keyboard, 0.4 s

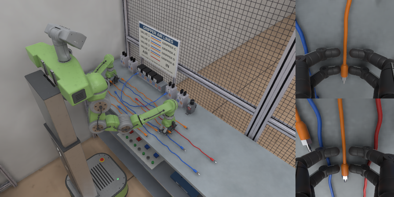R 147 1219 980, 0 100 0, 76 0 65, 14, tips 18 -16 131, 18 15 131, -18 15 131, -18 -17 130. L -303 1219 1506, 0 100 0, -76 0 -65, 14, tips 18 15 130, 18 -15 130, -18 -15 130, -18 14 131. Base. Camera 1217, 0 68 73, 100 -1 0

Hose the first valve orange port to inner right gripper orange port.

R> x12 thumb 0 4 0 index 0 -6 0 middle 0 -2 0 ring 0 1 0 L> x12 thumb 0 -5 -1 index 0 6 0 middle 0 -2 0 ring 0 -1 -1
